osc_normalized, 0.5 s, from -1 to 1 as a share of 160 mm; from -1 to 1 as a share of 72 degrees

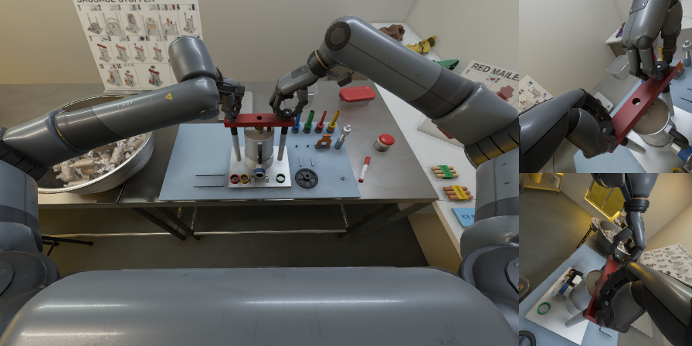R 566 -89 269, -1 0 -100, 6 100 0, 27, tips 15 24 123, 25 66 124, 6 70 125, -13 40 60. L 566 77 269, -1 0 -100, -97 26 0, 27, tips 17 -25 124, 25 -67 125, 6 -70 124, -13 -40 62. Base. Head 0 58. Camera 118 0 652, 52 0 -85, -1 -100 0

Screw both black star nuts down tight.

[0.004, 0.000, -0.003, 0.001, 0.005, -0.216, 0.81, 0.022, 0.141, -0.094, -0.007, -0.084, -0.039, 0.000, -0.082, -0.045, -0.001, 0.011, -0.021, 0.000, 0.000, 0.000, 0.000, 0.000, 0.000, 0.75, 0.000, 0.000, 0.000, 0.000, 0.000, 0.000, 0.000, 0.000, 0.000, -0.001, -0.007, -0.025, 0.000, 0.000, 0.000, 0.000, 0.000]
